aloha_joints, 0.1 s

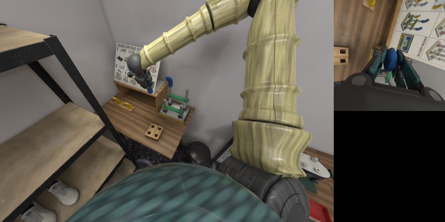R joints 133 33 45 118 83 66 38, 736 -172 321, 45 -24 -86, 55 -69 48, 24. Torso joints 707. Base. Head -25 48. Camera 122 -34 753, 61 -28 -74, -41 -91 0
[2.327, 0.571, 0.781, 2.065, 1.442, 1.149, 0.667, 0.21, 0.707, 0.000, 0.000, 0.000, -0.428, 0.839]

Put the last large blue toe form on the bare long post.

[2.401, 0.665, 0.745, 2.144, 1.444, 1.170, 0.630, 0.13, 0.707, 0.000, 0.000, 0.000, -0.426, 0.839]
